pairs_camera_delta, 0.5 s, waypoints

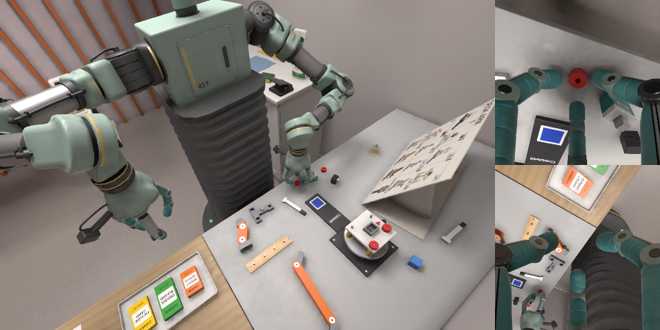R -198 128 488, 14 68 72, -55 -55 63, 44, tips 0 -30 146, 26 15 146, -26 15 146. L 193 54 868, 14 68 72, 14 -74 66, 35, tips 0 26 146, 22 -13 146, -22 -13 146. Base. Camera 725, -14 -68 -72

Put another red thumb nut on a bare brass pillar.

R: position x=+0 y=+0 z=+0 grip=+1 thumb thumb_x=+0 thumb_y=-1 thumb_z=+0 index index_x=+0 index_y=+0 index_z=+0 middle middle_x=+0 middle_y=+0 middle_z=+0 | L: position x=+4 y=+14 z=+15 rotation rx=-0.1 ry=+0.1 rz=+0.0 grip=-13 thumb thumb_x=+0 thumb_y=-7 thumb_z=+0 index index_x=-5 index_y=+3 index_z=+0 middle middle_x=+5 middle_y=+4 middle_z=+0 | base forward=+0 left=+0 turn_left=+0.0
